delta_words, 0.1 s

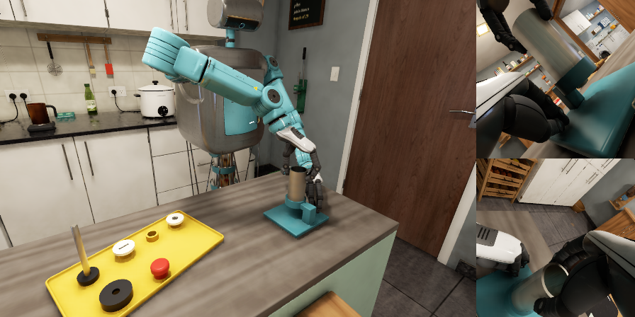R 176 286 623, 0 100 0, 86 0 -51, 44, tips 15 16 124, 24 75 125, 7 76 125. L 237 410 635, -2 78 -62, 2 62 78, 0, tips 13 -48 122, 22 -51 126, 4 -51 127. Base. Camera 437, 0 36 93, 100 -1 0

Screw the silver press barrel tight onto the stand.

R right 1 near 2 cw 25 close 15t502511498i500497499m499495499 L right 1 down 7 away 1 tipaway 1t503501501i499508497m501505498 B500500500
